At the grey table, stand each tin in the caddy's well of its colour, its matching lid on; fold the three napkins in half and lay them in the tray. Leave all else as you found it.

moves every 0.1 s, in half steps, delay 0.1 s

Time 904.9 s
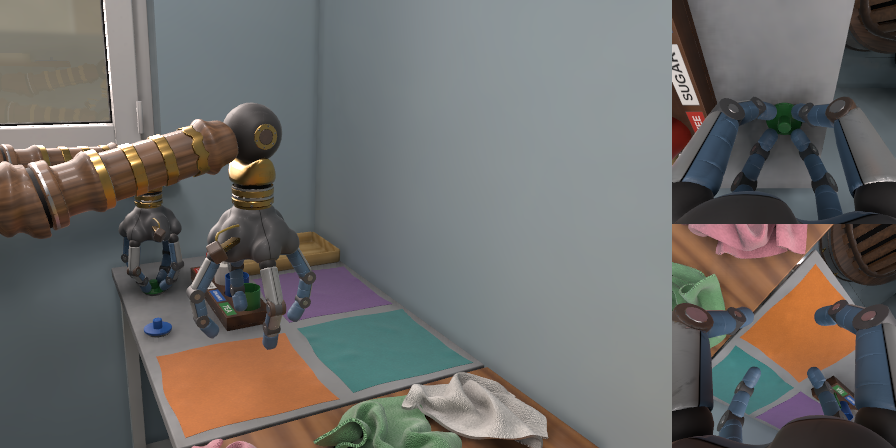C517 R472598450500600500454500589110t500435679i565500678m500565678r436500679e388539388 L399631557500600500470500405034t500527679i527500679m500474679r473500678e324544486

Lt500498500i498500500m500501500r502500500
Lt500498499i496500498m500504498r503500499
Lt500494497i490500495m500511495r509500496
Lt500499500i498500500m500502500r501500500
Lt500497499i495500498m500505498r505500498
Lt500502502i504500503m500496503r497500503
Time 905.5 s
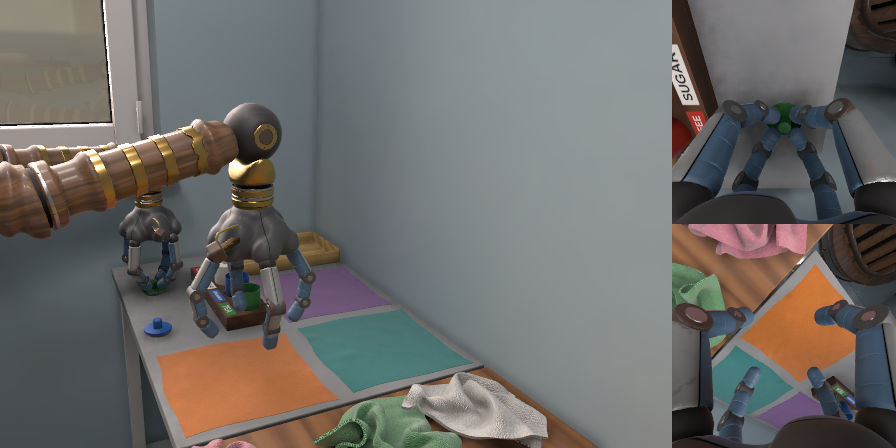C517 R472598450500600500454500589110t500435679i565500678m500565678r436500679e388539388 L399631557500600500470500405026t500524678i522500677m500478677r477500678e324544486

Lt500501501i501500501m500499501r499500501
Lt500496498i494500497m500506497r506500497
Lt500500501i501500500m500499500r500499500
Lt500496498i494500497m500506497r506500497
Lt500492496i489500495m500511495r511500495
Lt500500501i502500501m500498501r498500501
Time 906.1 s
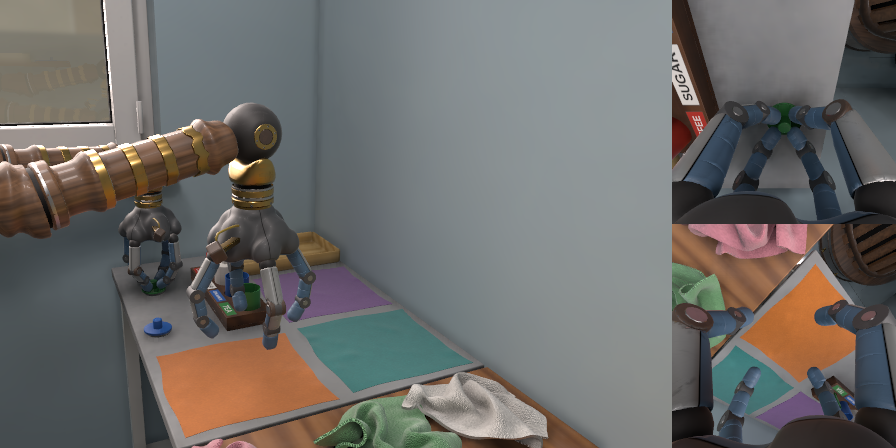C517 R472598450500600500454500589110t500435679i565500678m500565678r436500679e388539388 L399631557500600500470500405022t500522678i520500676m500481676r480500676e324544486

Lt500499500i499499500m500501500r502500500
Lt500495497i492499495m500507495r509500495
Lt500489494i485500492m500514492r515500492
Li487500493
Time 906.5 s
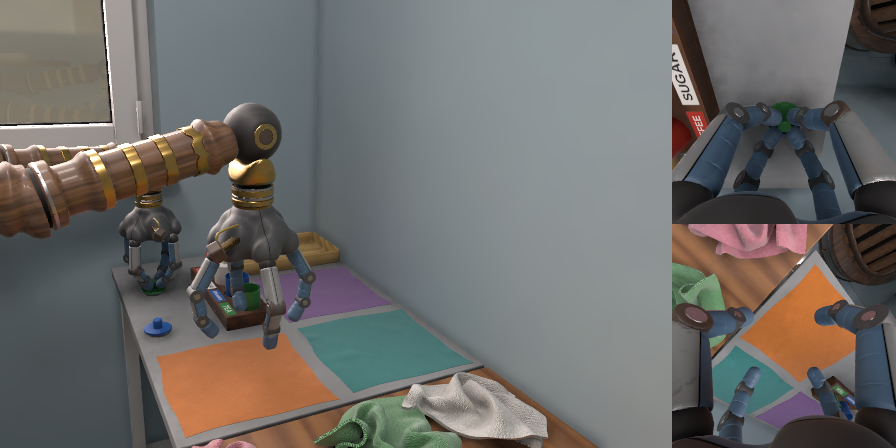C517 R472598450500600500454500589110t500435679i565500678m500565678r436500679e388539388 L399631557500600500470500405013t500518676i516500675m500485674r484500675e324544486

Lt500492496m500511494
hold
hold
L499486499
L500474497
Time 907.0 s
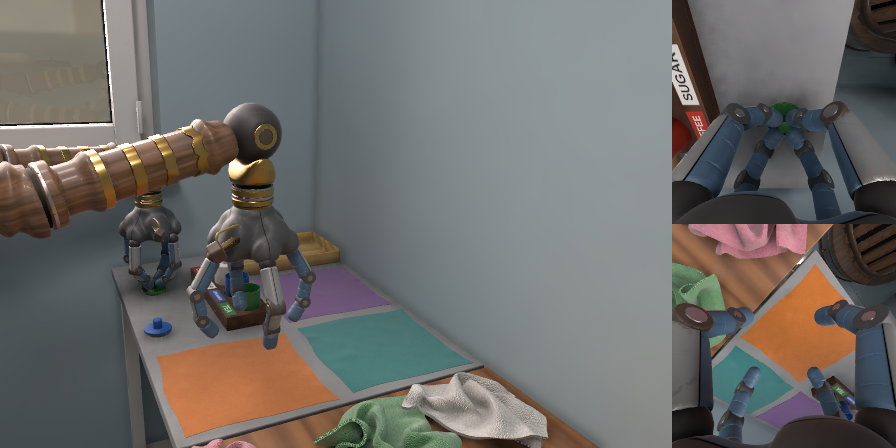C517 R472598450500600500454500589110t500435679i565500678m500565678r436500679e388539388 L399629557500600500470500405012t500517676i516500675m500485674r484500675e324544486

L500464497
L503458494
L517458486
L532460478
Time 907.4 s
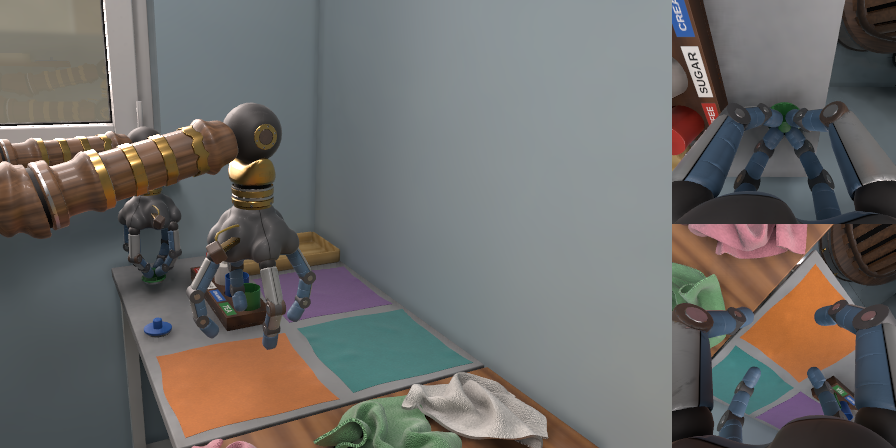C517 R472598450500600500454500589110t500435679i565500678m500565678r436500679e388539388 L400622557500600500470500405012t500517676i516500675m500485674r484500675e323544486

L545464472
L552470468
L552476468
L549482470
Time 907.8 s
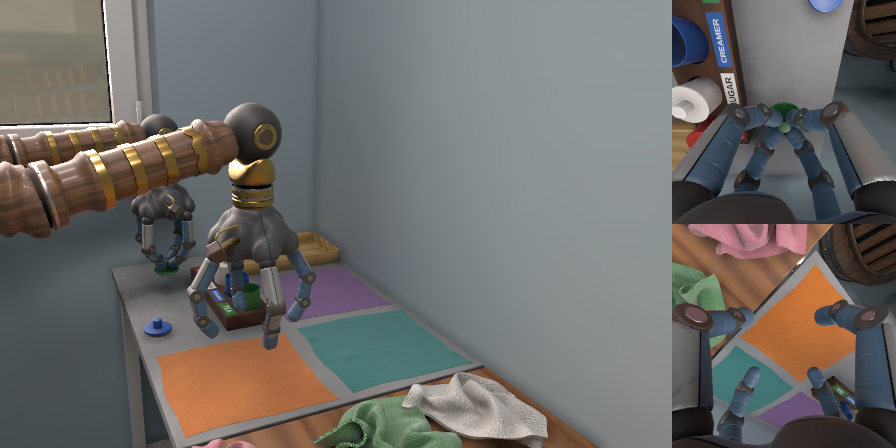C517 R472598450500600500454500589110t500435679i565500678m500565678r436500679e388539388 L412615550500600500470500405012t500517676i516500675m500485674r484500675e328544487

L548486472
L548486472
L549486470
L550486472
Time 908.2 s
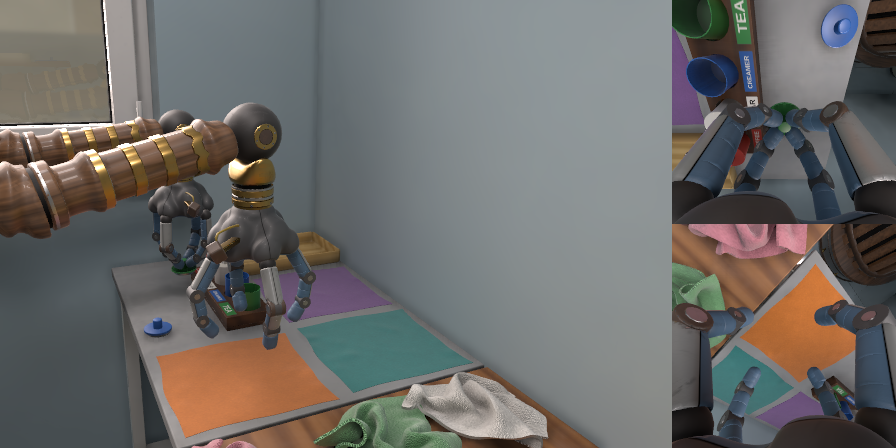C517 R472598450500600500454500589110t500435679i565500678m500565678r436500679e388539388 L421612544500600500470500405012t500517676i516500675m500485674r484500675e332543489

L553486472
L552490470
L552490473
L552490473
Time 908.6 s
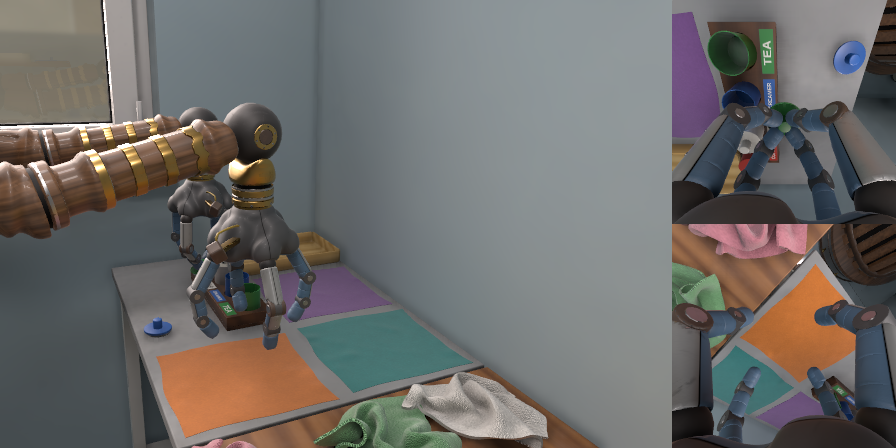C517 R472598450500600500454500589110t500435679i565500678m500565678r436500679e388539388 L435610538499600500470500405012t500517676i516500675m500485674r484500675e341542491

L552492473
L552494476
L552496476
L552498476
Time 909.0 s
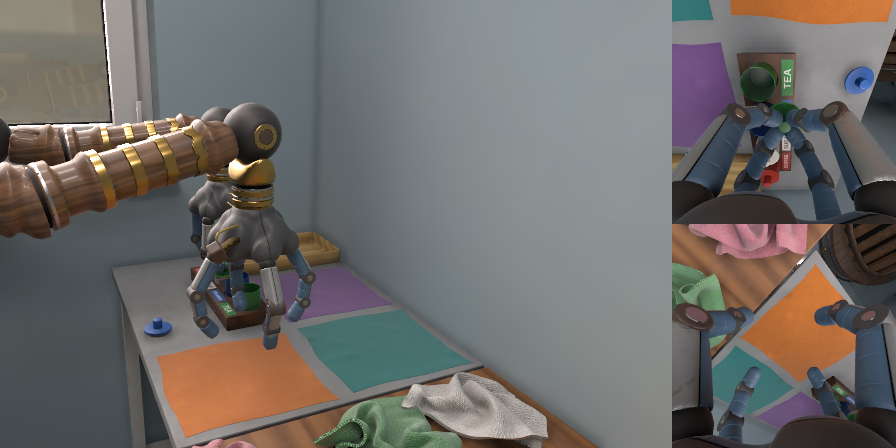C517 R472598450500600500454500589110t500435679i565500678m500565678r436500679e388539388 L446609533500600500470500405012t500517676i516500675m500485674r484500675e348540492

L546506479
L539512483
L530510488
L517508492
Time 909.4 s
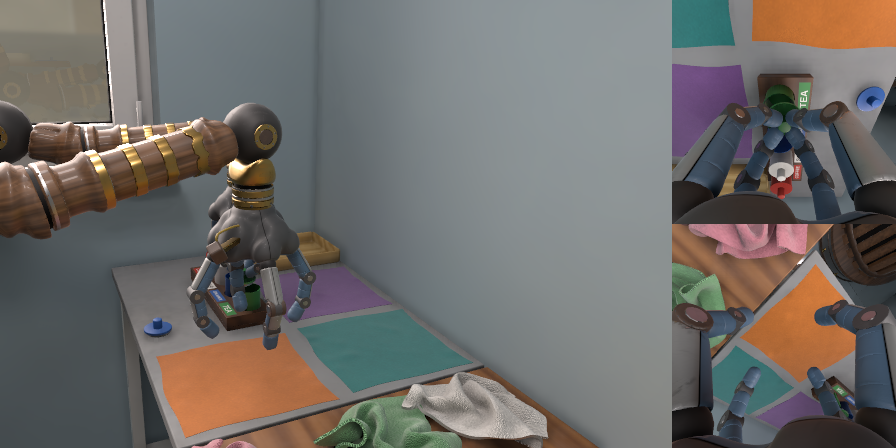C517 R472598450500600500454500589110t500435679i565500678m500565678r436500679e388539388 L456611529499600500470500405012t500517676i516500675m500485674r484500675e358537494

L507502496
hold
L499498499
hold
hold
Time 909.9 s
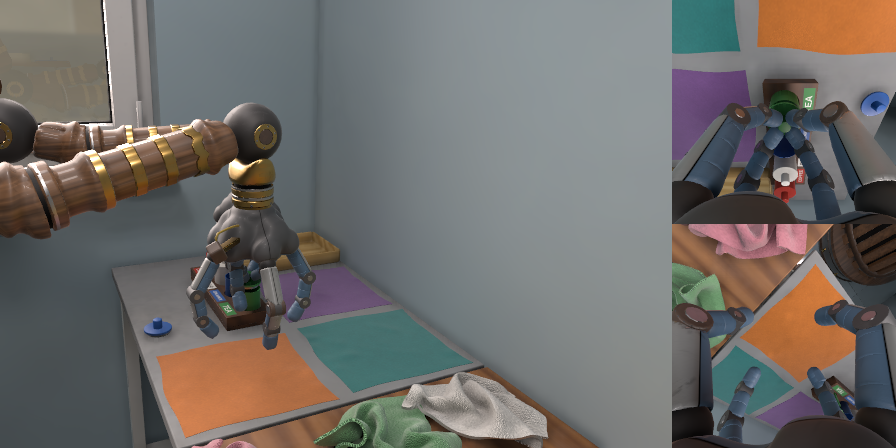C517 R472598450500600500454500589110t500435679i565500678m500565678r436500679e388539388 L458612528500600500470500405012t500517676i516500675m500485674r484500675e359537494

hold
L497500500
Li487500493m500510495r513499493
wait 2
L497500500
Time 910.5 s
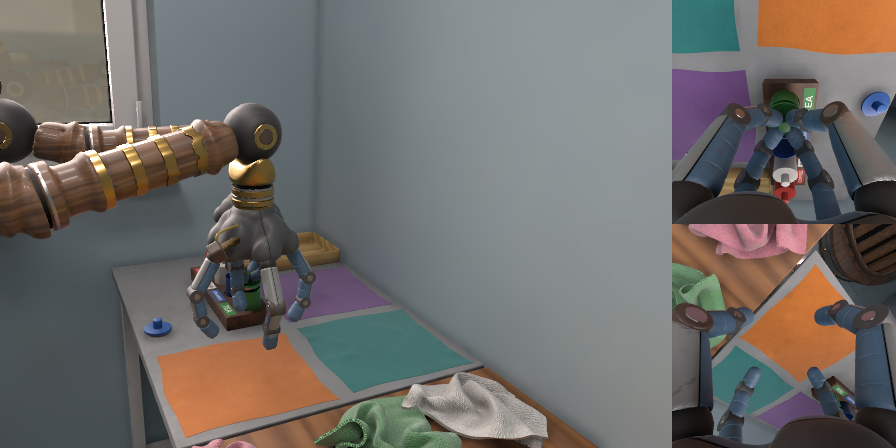C517 R472598450500600500454500589110t500435679i565500678m500565678r436500679e388539388 L457612529500600500470500405012t500517676i516500675m500485675r484500675e359537494

hold
L497502500
L499502499
L497502497
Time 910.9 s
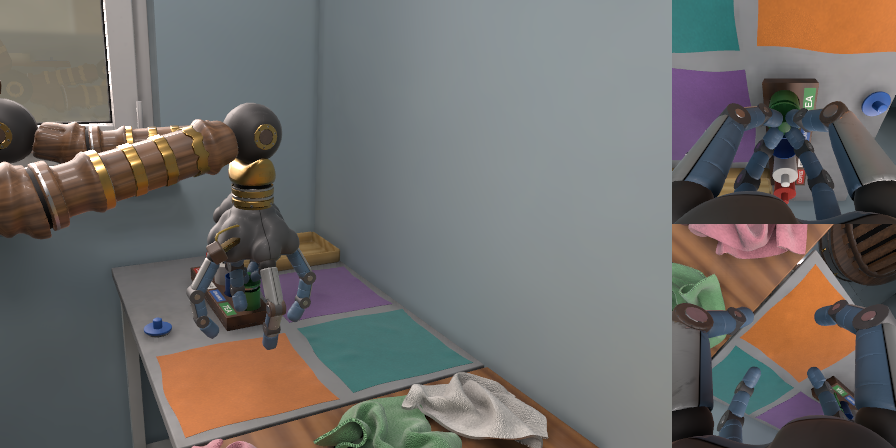C517 R472598450500600500454500589110t500435679i565500678m500565678r436500679e388539388 L457613529500600500470500405012t500517676i516500675m500485675r484500675e359537494

hold
L499502499
L499502499
L499502499
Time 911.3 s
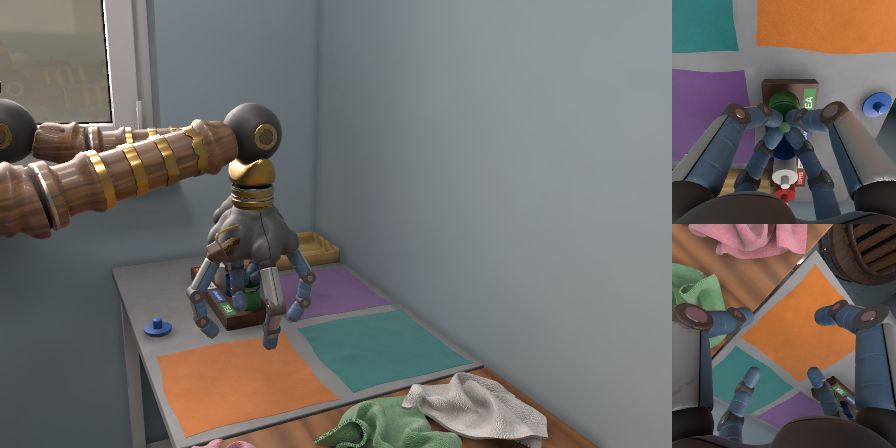C517 R472598450500600500454500589110t500435679i565500678m500565678r436500679e388539388 L457614529500600500470500405012t500517676i516500675m500485675r484500675e359537494

L497504500
L497506500
L499508499
L499508499
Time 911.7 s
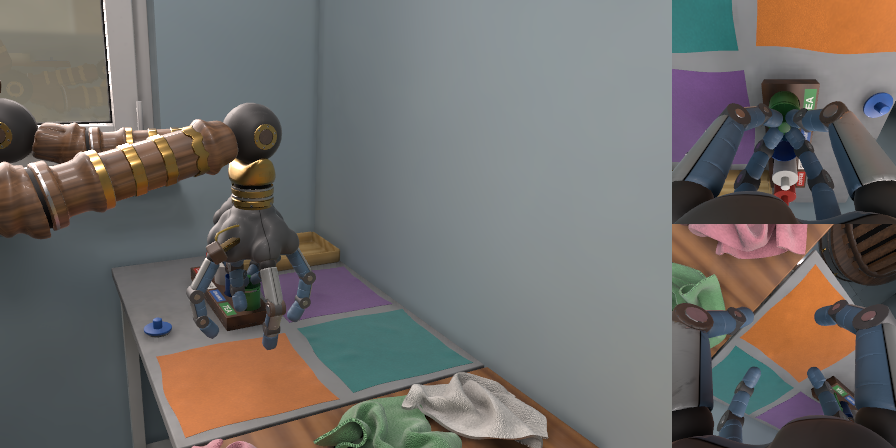C517 R472598450500600500454500589110t500435679i565500678m500565678r436500679e388539388 L457614529500600500470500405012t500517675i516500675m500485675r484500675e359537494

L497510497
L497510497
L497510497
L499510499
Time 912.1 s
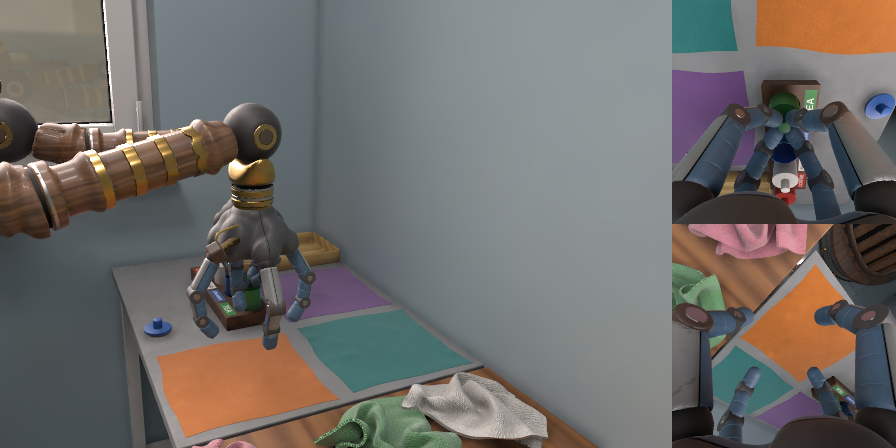C517 R472598450500600500454500589110t500435679i565500678m500565678r436500679e388539388 L457615529500600500470500405012t500517675i516500675m500485675r484500675e359537494

L496512498
L496514498
Lt500494497i487500492m500511494r513499492
L496514498
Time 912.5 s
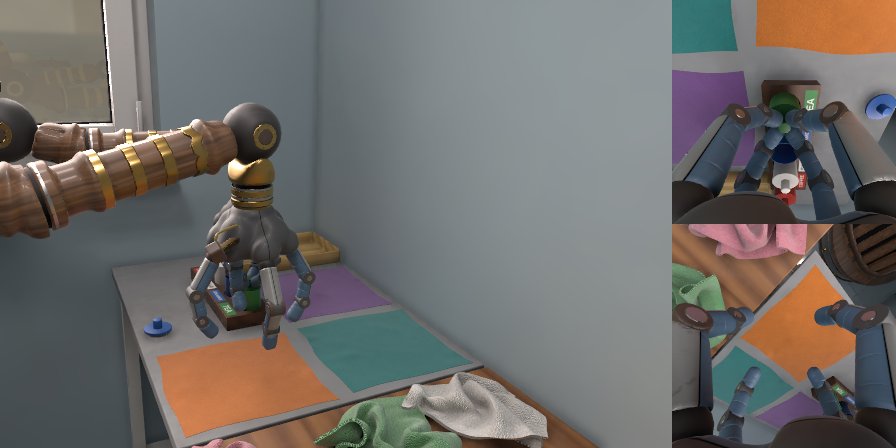C517 R472598450500600500454500589110t500435679i565500678m500565678r436500679e388539388 L457616529500600500470500405012t500516675i515500675m500485675r484500675e359537494

hold
L496514498
hold
L496512498t500493496i489500494r512500493
L496506498
L496500498
L496496498
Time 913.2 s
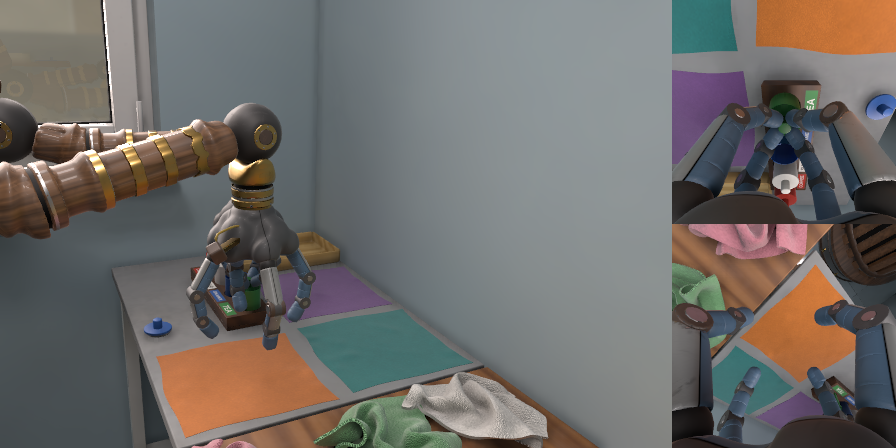C517 R472599450500600500454500589110t500435679i565500678m500565678r436500679e388539388 L457616529500600500470500405012t500517676i515500674m500485675r484500675e359537494

L497490497
L497486497
L499486499
L499490499
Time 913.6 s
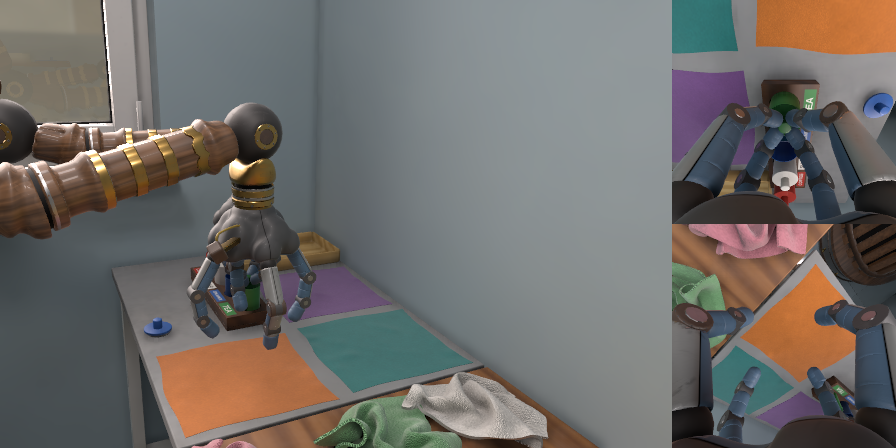C517 R472598450500600500454500589110t500435679i565500678m500565678r436500679e388539388 L457614529500600500470500405012t500517676i515500675m500485675r484500675e358537494

L499494499
L499496499
hold
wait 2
L497502500
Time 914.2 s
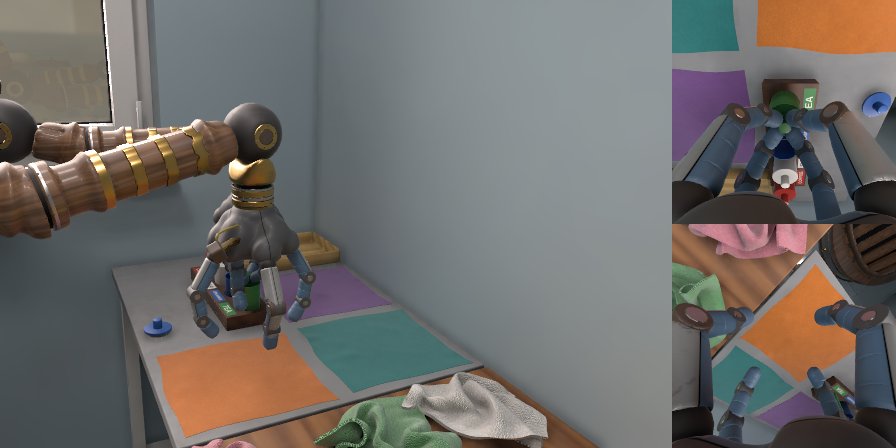C517 R472598450500600500454500589110t500435679i565500678m500565678r436500679e388539388 L457613529500600500470500405012t500517676i515500675m500485675r484500675e358537494

L497508500
L499510499
L499506499
L499504499
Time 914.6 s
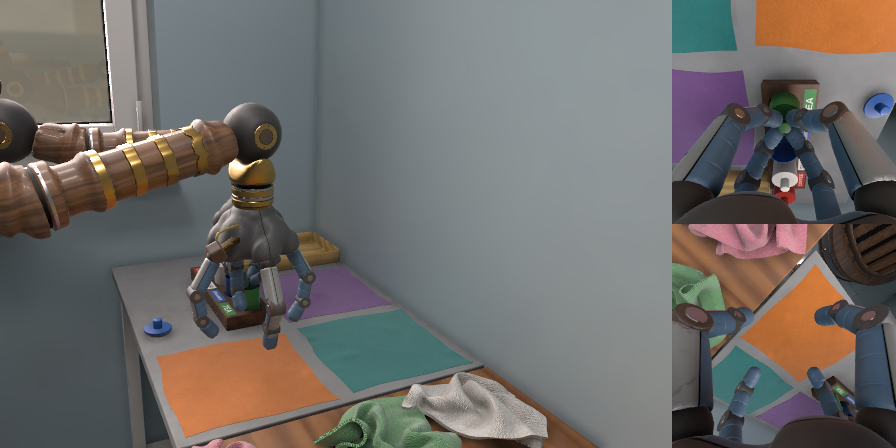C517 R472598450500600500454500589110t500435679i565500678m500565678r436500679e388539388 L457615529500600500470500405012t500517676i515500675m500485675r484500675e359537494

L499504499
hold
hold
hold
Lr511500494
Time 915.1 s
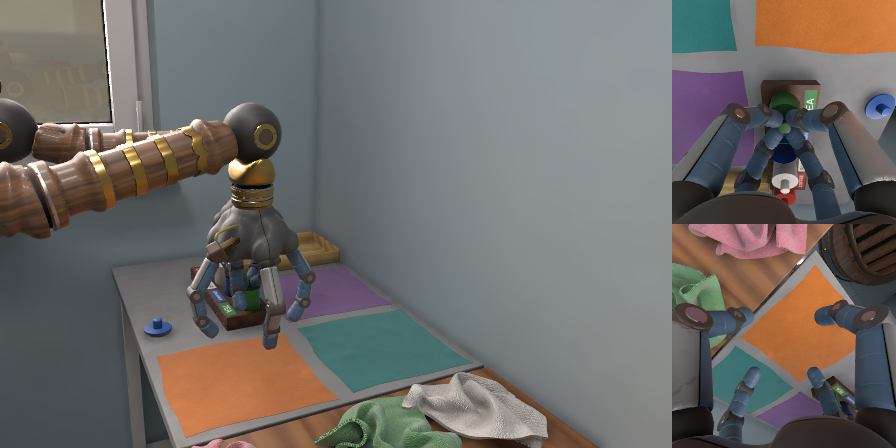C517 R472598450500600500454500589110t500435679i565500678m500565678r436500679e388539388 L457616529500600500470500405012t500517676i515500674m500485675r484500675e359537494

Lt500495498i492500496m500508496r508500496
L499498499t500498499i497500499m500503499r503500499
L499496499t500501500i501500500m500499500r499500500
L499494499i501500500m500499500
L499492499t500499499i499500499m500501499r501500499
L499492499t500500499i499500499m500500499r501500499
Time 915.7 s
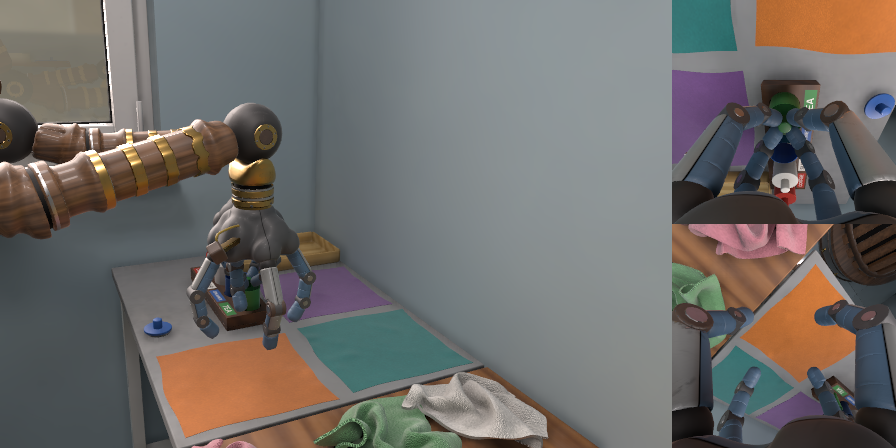C517 R472598450500600500454500589110t500435679i565500678m500565678r436500679e388539388 L457615529500600500470500405016t500519676i517500675m500483675r482500675e359537494

L497492497t500503500i503500500m500497500r497500500
Lt500504500
L499496499t500503500i503500500m500497500r497500500
Lt500502501i503500501m500497501r497500501
